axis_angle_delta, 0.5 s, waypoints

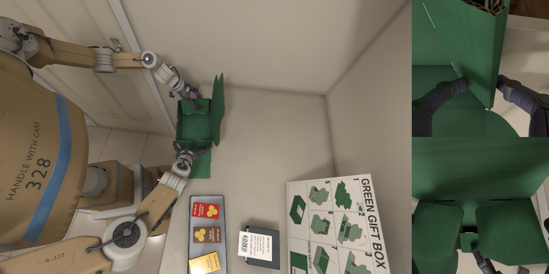R 435 110 872, 22 71 -67, -95 30 0, 126, tips 0 -85 140, 0 84 141. L 506 312 901, 55 -14 -82, 17 98 -6, 28, tips 0 24 146, 0 -21 143. Base. Camera 475 -223 1670, 3 41 -91, 99 -16 -4

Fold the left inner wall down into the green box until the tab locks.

right position: -0.2 -0.2 -0.4; rotation: 0.06 0.05 -1.00 1.1; thumb: 0.0 -1.1 -0.9; index: 0.0 1.2 -0.8
left position: 0.3 0.9 -3.3; rotation: 0.76 -0.53 0.36 6.6; gripper: 2.7; thumb: 0.0 -0.6 -0.1; index: 0.0 0.4 0.1
base: 0.0 0.0 0.0
